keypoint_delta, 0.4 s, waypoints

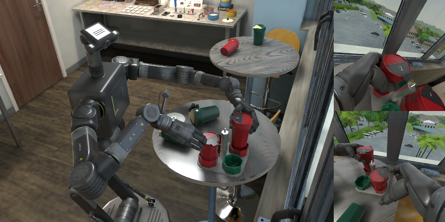R 52 802 930, 34 84 43, 84 -6 -54, 92, tips 15 -7 124, 21 100 126, 4 100 125, -13 101 122, -28 101 104. L 261 831 1005, -35 53 -77, -91 1 42, 64, tips 15 -6 124, 21 -86 125, 4 -85 125, -13 -84 122, -28 -81 109. Base. Camera 2014, -3 59 81, 100 6 0

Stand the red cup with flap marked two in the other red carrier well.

R509480538431518439456520536t500500500i500500500m500500500r500500500l500500500 L500503501514499493487499505t501473497i500516499m500508499r500504500l500500500
